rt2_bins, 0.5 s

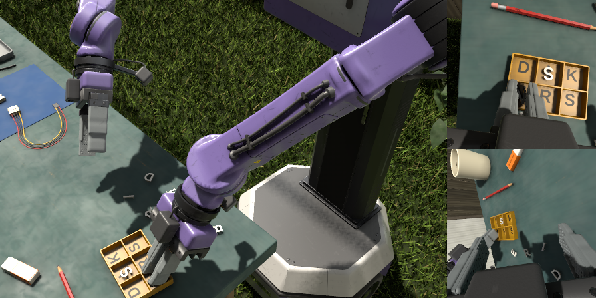R 624 -60 106, 50 58 -64, -6 -71 -70, 94. L 655 167 27, 57 -6 -82, -11 -99 0, 14. Camera 822 540 698, -45 -54 -71, -77 64 0

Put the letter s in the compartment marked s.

0 128 128 128 128 128 128 0 128 128 128 128 128 128 226
